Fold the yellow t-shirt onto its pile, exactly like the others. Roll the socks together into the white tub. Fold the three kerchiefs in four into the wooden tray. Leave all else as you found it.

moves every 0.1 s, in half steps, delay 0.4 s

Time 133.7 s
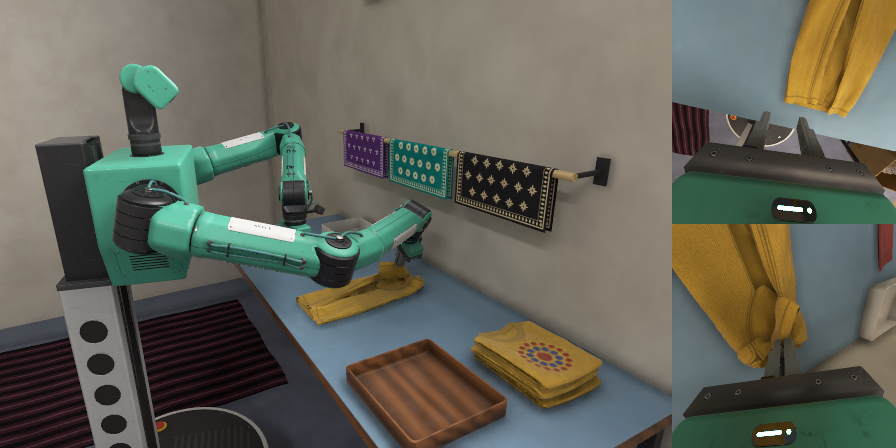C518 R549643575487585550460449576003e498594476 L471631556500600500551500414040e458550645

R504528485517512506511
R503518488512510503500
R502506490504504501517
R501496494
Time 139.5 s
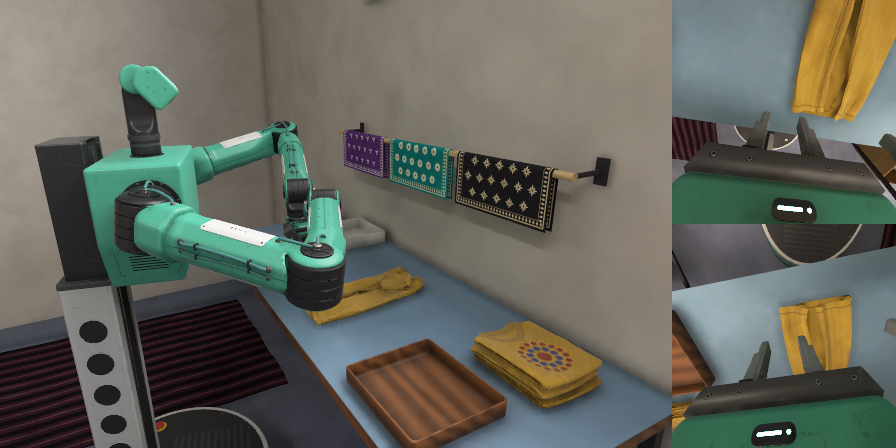C518 R493631523499600500457499590041e491582431 L475631564500600500542500409040e454550651

R497502495501524504500 L553506518500536500500
R499502496501524504500 L551506517500536498503
R499500496501524502500 L549506517500536498500
R497500495501522502500 L547508516500536498500
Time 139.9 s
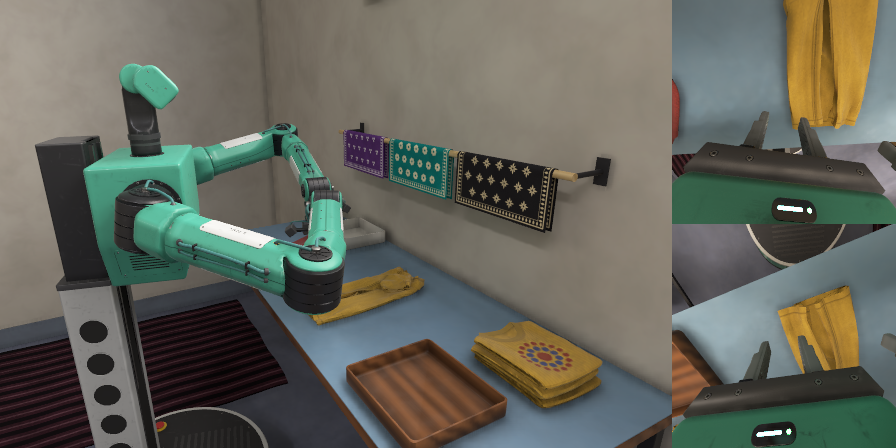C518 R493632522496600502473497596041e490583429 L488632568500600500517500402044e454552652

R495500497501522504500 L546508514500536498500
R497502497501524504500 L546510512500536500503e509510488
R499502498501524504500 L545510511500534500500
R497500495501524504500 L543512511500534498500
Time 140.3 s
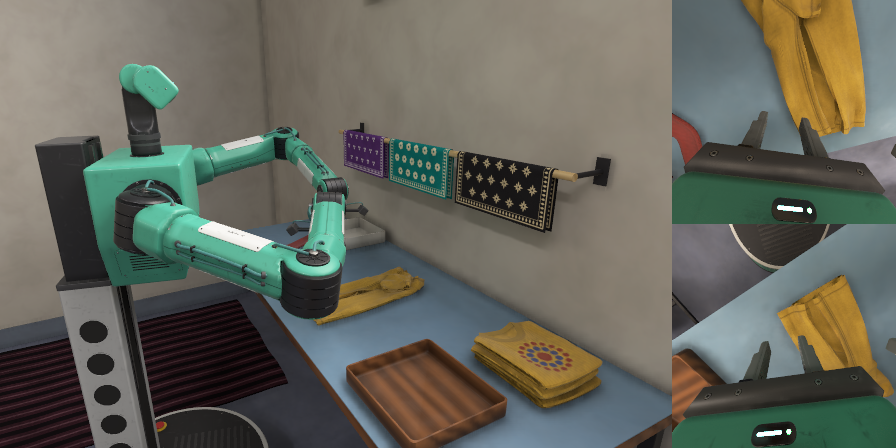C518 R493632521494600503491496599041e489584427 L499634572500600500491500400047e455555651

R497500495501522504500 L538512512499536498500
R497500495501522502500 L538514512499536498503
R497502495501524502500 L537514509500536498500
R497502495501524504500 L535516509500536500500
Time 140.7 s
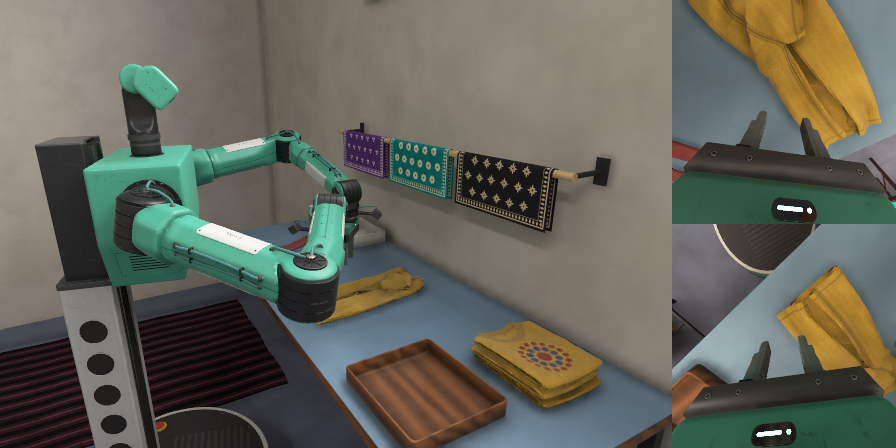C518 R493633520492600505506495600041e488585425 L508636574499600500468500405050e457558648

R497502495501524504500 L533518508500536500500
R499500498501524504500 L533520508500534498500e511518482
R497500497501524504500 L533532507500532498500e515520475
R497500495501522504500 L531544506500528498503
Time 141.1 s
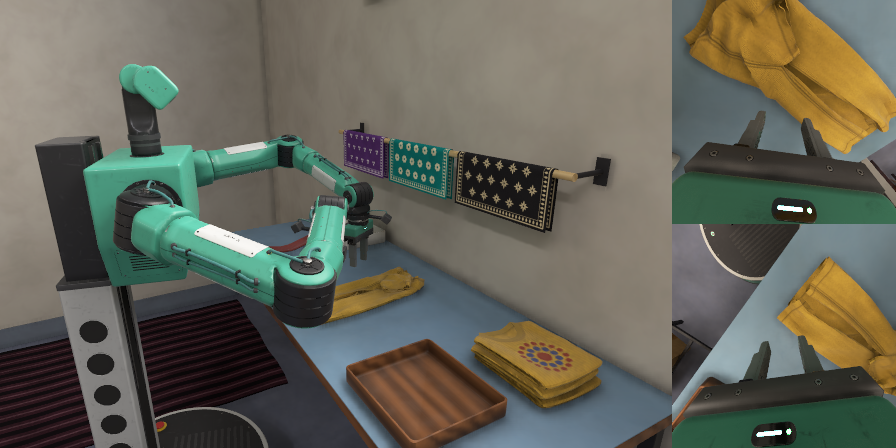C518 R493633519491599508525495597041e486586423 L518639577500600500443500418053e459562646

R497500495501522502500 L526554505500526500500
R499500496501524502500 L520554501500524500500
R497502497501524504500 L510544502500516498500
R497502497501524504500 L502532500500506498497
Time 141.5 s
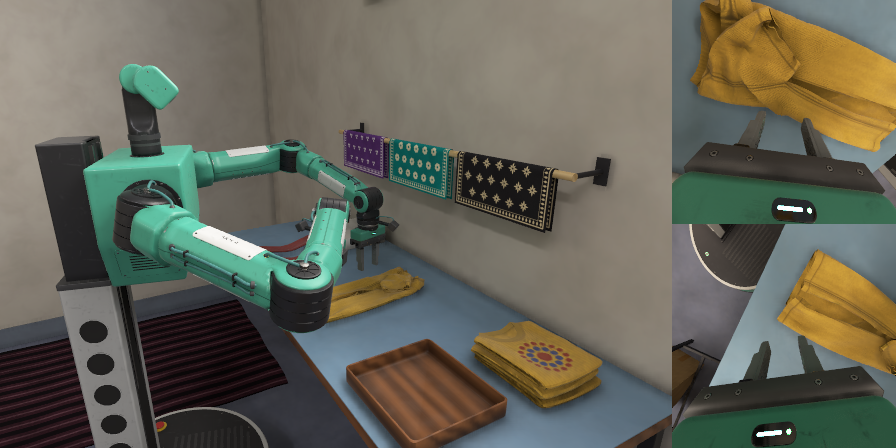C518 R493634518489599510542495591041e485587421 L526644578500600500424500435053e461566642

R497500495501524504500 L498524501500500500496
R497500495501522504500e493494486 L498518501
R497500497501522504500 L494510509500500498503
R499502498501524502500 L487508517
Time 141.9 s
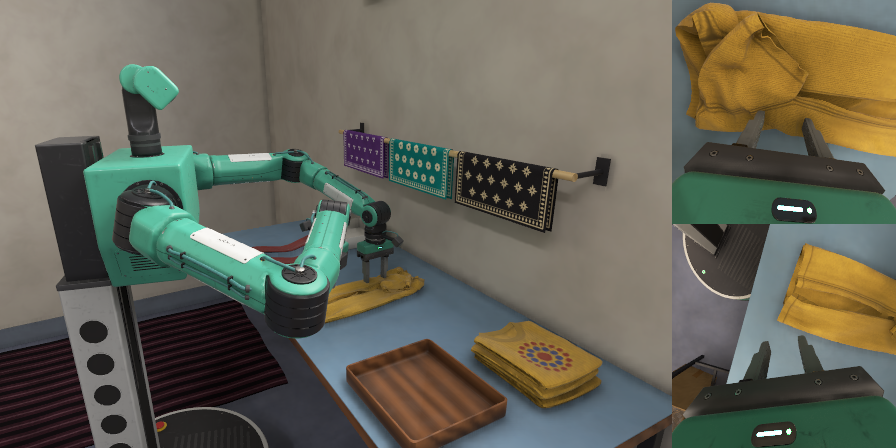C518 R493634517489599513555495584041e483588419 L530655579499600500415499448056e463573638

R499502498501524502500 L483508525e494498515
R499500498501524504500 L481508524
R499500498501524504500 L483506525500498502500
R499500498501524504500 L483508525
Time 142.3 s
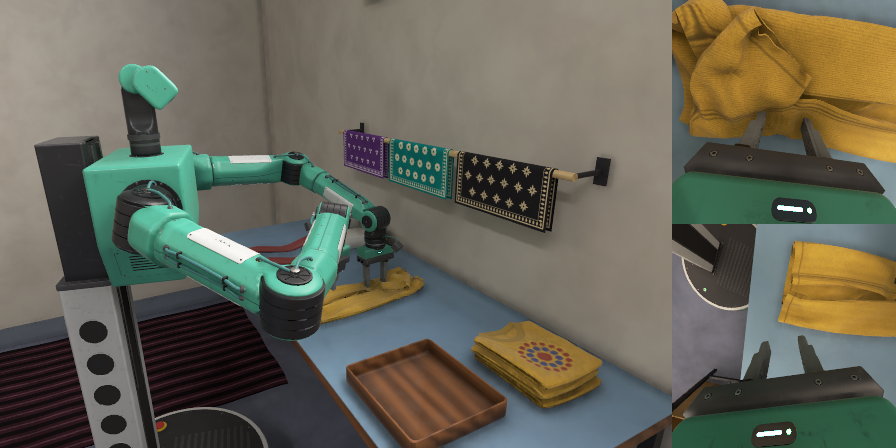C518 R493635516488598516570497572041e482587416 L530658579500600500414501449053e463575638

R497502497501522504500 L481508526
R497500497501520502500 L481508524500500502500
R499500498501514502500 L487508517
hold
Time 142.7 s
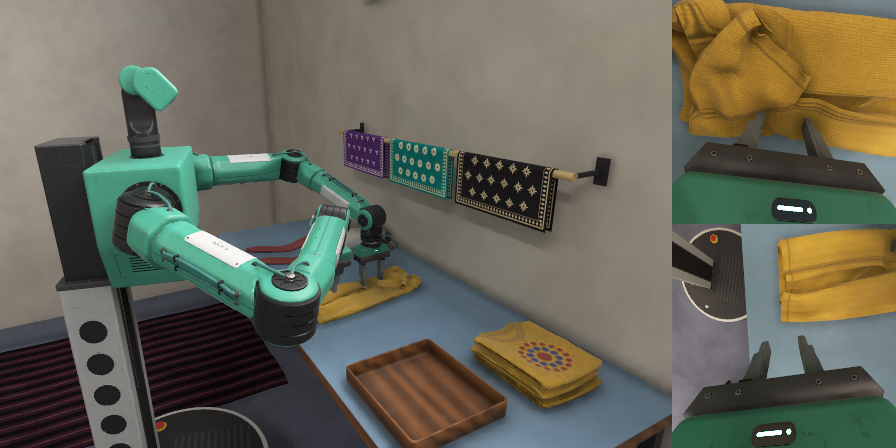C518 R493636515488597519582498558041e480588414 L528658583501600500414501449055e461574642

L495508505
hold
hold
hold
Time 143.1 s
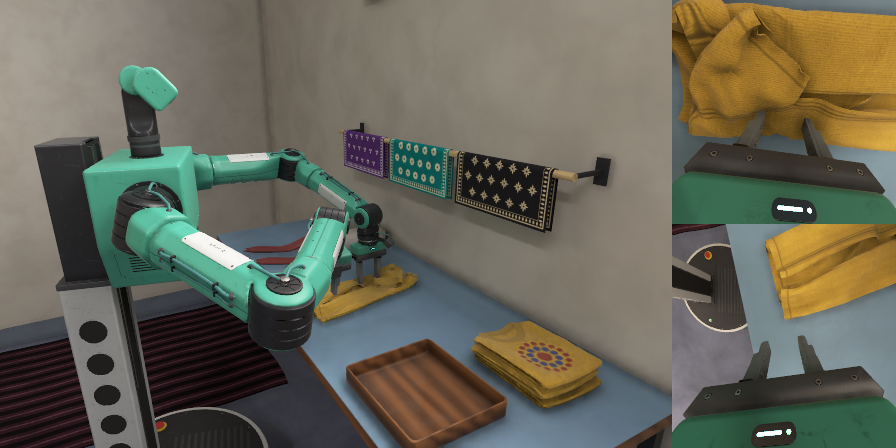C518 R492636514489597522589500546041e478589412 L526658586501600500414501449055e459574646

R499498504
hold
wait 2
R495502505 L494490507
R494504509 L493472511
